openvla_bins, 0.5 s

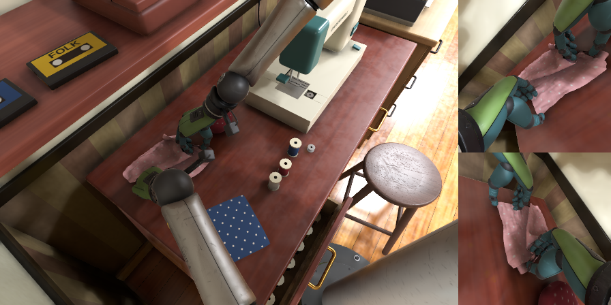R -91 -15 769, 0 56 83, -99 13 -8, 23, tips 15 28 124, 21 66 126, 4 67 126, -12 67 122, -27 69 109. L -163 105 693, 2 55 83, 74 56 -38, 41, tips 15 -18 124, 21 -74 125, 4 -75 125, -13 -76 122, -27 -78 109. Camera 648, -2 -55 -83

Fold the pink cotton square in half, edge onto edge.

128 131 132 128 128 128 65 128 128 128 128 128 128 128 128 128 128 128 128 128 128 128 127 128 128 128 128 128 115 128 128 128 129 127 128 129 127 128 128 128 128 128 128 128
